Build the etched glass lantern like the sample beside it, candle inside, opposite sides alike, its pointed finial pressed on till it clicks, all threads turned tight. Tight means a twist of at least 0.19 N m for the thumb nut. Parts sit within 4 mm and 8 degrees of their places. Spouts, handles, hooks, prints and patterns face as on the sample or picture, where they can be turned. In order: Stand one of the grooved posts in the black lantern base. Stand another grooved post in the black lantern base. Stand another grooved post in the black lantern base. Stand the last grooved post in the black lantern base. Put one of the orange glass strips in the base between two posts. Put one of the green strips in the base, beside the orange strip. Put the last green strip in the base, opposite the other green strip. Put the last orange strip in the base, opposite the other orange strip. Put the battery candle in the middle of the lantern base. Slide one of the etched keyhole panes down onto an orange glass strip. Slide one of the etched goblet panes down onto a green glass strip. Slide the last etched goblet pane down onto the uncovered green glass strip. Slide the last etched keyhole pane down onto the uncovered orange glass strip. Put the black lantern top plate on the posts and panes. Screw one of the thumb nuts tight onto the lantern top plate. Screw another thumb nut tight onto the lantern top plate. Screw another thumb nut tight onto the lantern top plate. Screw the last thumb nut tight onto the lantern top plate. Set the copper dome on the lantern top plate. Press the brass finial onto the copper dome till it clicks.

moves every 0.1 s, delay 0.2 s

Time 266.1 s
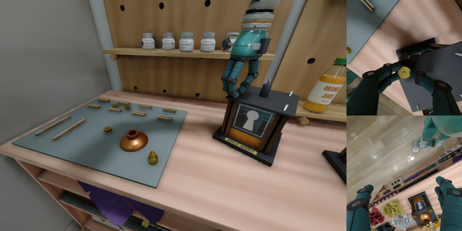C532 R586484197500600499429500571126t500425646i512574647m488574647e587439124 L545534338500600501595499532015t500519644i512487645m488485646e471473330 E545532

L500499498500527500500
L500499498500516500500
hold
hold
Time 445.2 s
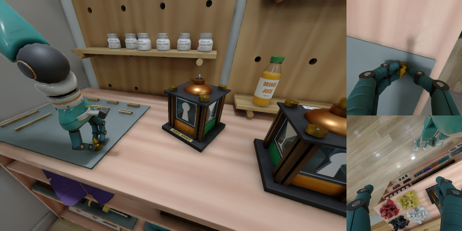C532 R586485199500600500430500571126t500425646i512574647m488574647e587440126 L439571325501599514490514402015t500516646i512483646m488484647e392455318 E545532

Lt500501500i500505500
Li500506500
Li500507500
hold
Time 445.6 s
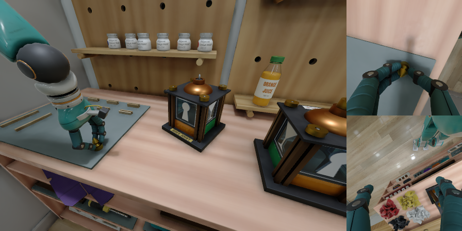C532 R586485199500600500430500571126t500425646i512574647m488574647e587440126 L439571325501599514490514402013t500516646i512486647m488484647e392455318 E545532

Li500508499
Lt500493497i500507497m500505498
Lt500481491i500516492m500515494
Lt500472485i500523488m500522490
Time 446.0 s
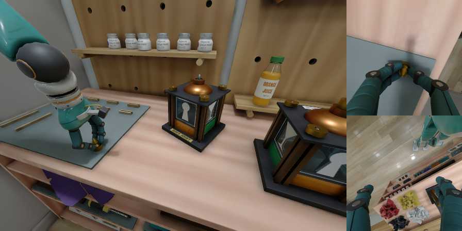C532 R586485199500600500430500571126t500425646i512574647m488574647e587440126 L439571325501599514490514402012t500516646i512490648m488485647e392455318 E545532

Lt500471484i500524487m500523489
hold
Lm500521490
hold
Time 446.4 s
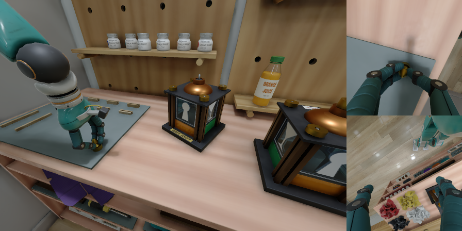C532 R586485198500600500430500571126t500425646i512574647m488574647e587440126 L439571325501599514490514402005t500512644i512492647m488488646e392455318 E545532

hold
L500495501
L501487501
L508476504
L516469506
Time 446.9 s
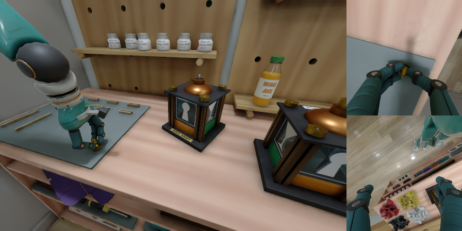C532 R586485199500600499430500571126t500425646i512574647m488574647e587440126 L439569325501599514490514401005t500512645i512492647m488489646e392453317 E545532

L526466509
L536466512500499500500
L540467514
L541468515
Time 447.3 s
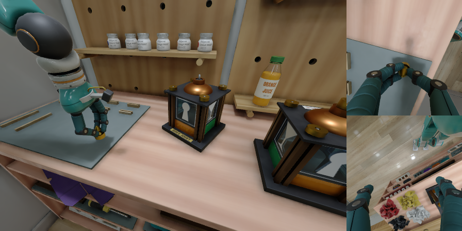C532 R586485198500600500430500571126t500425646i512574647m488574647e587440126 L448556328501599514490514401005t500512645i512492647m488489646e392449316 E545532

L542469515e517507516
L543470515500499500500e523509519
L543470515
L543471515500499500500
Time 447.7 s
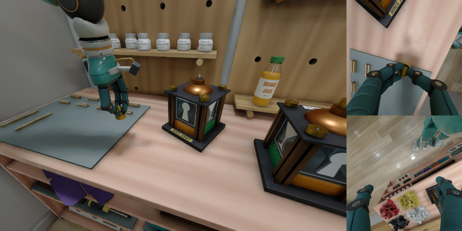C532 R586485198500600499430500571126t500425646i512574647m488574647e587440126 L466542334501599514491514401005t500512645i512492647m488489646e400452323 E545532

L544472515
L544472515500499500500
L545473516
L545475516
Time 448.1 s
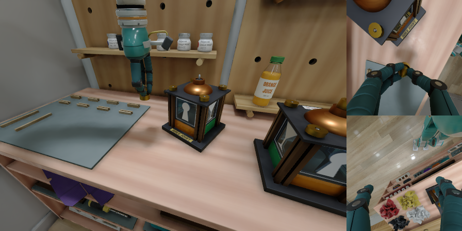C532 R586485199500600499430500571126t500425646i512574647m488574647e587440126 L484530340501599513493513401005t500512645i512492647m488489646e413457331 E545532

L546476516500499500500
L546477516
L544479515501499499500
L540482514e540497504
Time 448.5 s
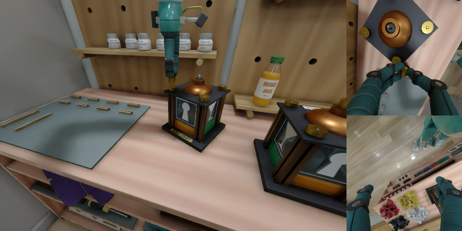C532 R586485199500600499430500571126t500425646i512574647m488574647e587440126 L504519347500599513494513401005t500512645i512492647m488489646e431460336 E545532

L531490511
L521499507
L511506504
L504510502
